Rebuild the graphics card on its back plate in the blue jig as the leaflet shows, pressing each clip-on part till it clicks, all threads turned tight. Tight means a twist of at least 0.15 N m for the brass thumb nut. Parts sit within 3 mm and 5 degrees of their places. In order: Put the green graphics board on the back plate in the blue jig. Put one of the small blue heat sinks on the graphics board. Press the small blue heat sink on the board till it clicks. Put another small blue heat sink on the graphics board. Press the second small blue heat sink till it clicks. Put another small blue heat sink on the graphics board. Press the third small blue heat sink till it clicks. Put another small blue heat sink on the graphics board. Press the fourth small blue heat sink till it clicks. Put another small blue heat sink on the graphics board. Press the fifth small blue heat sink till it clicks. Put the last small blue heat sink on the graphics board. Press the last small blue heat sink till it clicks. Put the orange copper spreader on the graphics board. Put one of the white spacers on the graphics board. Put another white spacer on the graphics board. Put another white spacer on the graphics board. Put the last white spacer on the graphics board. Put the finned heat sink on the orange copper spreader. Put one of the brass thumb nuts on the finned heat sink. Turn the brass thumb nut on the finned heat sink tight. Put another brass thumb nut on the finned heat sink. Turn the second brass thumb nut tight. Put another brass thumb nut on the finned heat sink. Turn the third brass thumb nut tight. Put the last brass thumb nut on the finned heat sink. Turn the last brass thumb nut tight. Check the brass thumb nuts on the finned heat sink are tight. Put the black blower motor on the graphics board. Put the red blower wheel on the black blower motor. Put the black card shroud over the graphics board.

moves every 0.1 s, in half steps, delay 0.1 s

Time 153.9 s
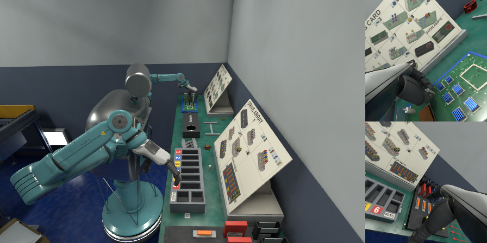C531 R477615355500600500593500462096t515488623i521606624m504606625e395599335 L516664615502600500400502502007t515464625i524444626m506441625e423614597

L500454496500502500500t500507500i500491500m500493500
L503454487500504500500m500495500
L504470464500508500500i500494500e500504500
L505490439500514500500e493506499
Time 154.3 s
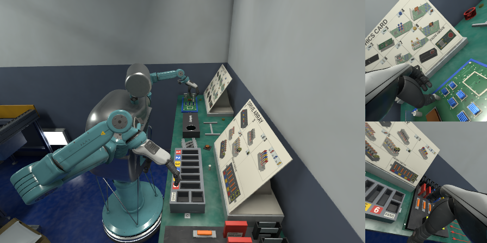C531 R477615355500600500593500462096t515488623i521606624m504606625e395599335 L517654612503600500400503505021t514471624i524435626m506435625e423613597

L504500412500520500500t501501500
L506500389500526500500
L507500375498528501500
L509500369498530501500
